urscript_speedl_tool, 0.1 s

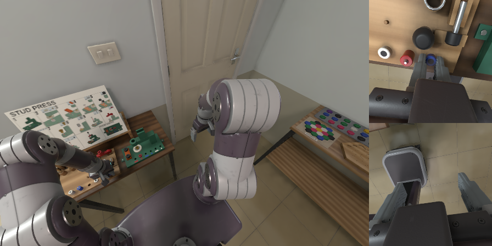R 91 543 369, 0 100 0, 86 0 52, 94. L -424 727 221, -5 100 7, 85 0 52, 18. Base. Camera 738, 0 77 64, 100 0 0

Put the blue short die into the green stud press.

speedl(in_tool([0.000, 0.000, 0.000, 0.00, 0.00, 0.00]), a=5) # right
rq_move(0) # right
speedl(in_tool([0.007, -0.004, -0.080, 0.00, 0.00, 0.00]), a=5) # left
rq_move(229) # left
set_base([0.000, 0.000, 0.00])
